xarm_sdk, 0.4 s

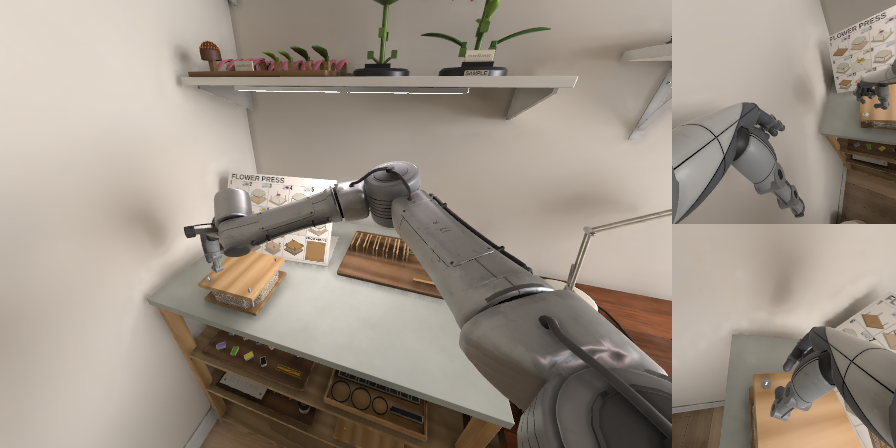R 748 36 121, -5 21 -98, 97 24 0, 15, tips 16 29 122, 18 73 124, 7 47 80, -11 43 71. L 604 303 378, 0 0 -100, -100 0 0, 104, tips 9 10 133, 25 -112 135, 6 -113 135, -11 -113 131. Base. Head -27 30. Camera 137 -38 555, 77 -39 -51, -45 -89 0
right.set_servo_cartesian([747.7, 35.9, 121.1, 180.0, -12.7, 103.7])
right.set_gripper_position(122)
right.move_thumb(16.1, 29.0, 122.3)
right.move_index(17.7, 73.1, 124.1)
right.move_middle(7.1, 47.0, 79.9)
right.move_ring(-10.9, 43.3, 70.9)
left.set_servo_cartesian([604.1, 303.3, 378.4, 179.8, 0.0, -90.0])
left.set_gripper_position(850)
left.move_thumb(8.8, 9.9, 133.1)
left.move_index(24.9, -112.5, 134.8)
left.move_middle(6.5, -112.6, 135.3)
left.move_ring(-11.4, -113.3, 131.3)
base.move(0.0, 0.0, 0.0)
head.move(-26.7, 30.2)

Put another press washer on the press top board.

right.set_servo_cartesian([736.8, -30.2, 128.9, 180.0, -12.6, 90.5])
right.set_gripper_position(133)
right.move_thumb(16.2, 27.8, 122.3)
right.move_index(17.7, 74.1, 124.1)
right.move_middle(7.1, 47.1, 80.1)
right.move_ring(-10.9, 43.3, 71.0)
left.set_servo_cartesian([603.9, 302.6, 378.7, 179.9, 0.1, -90.0])
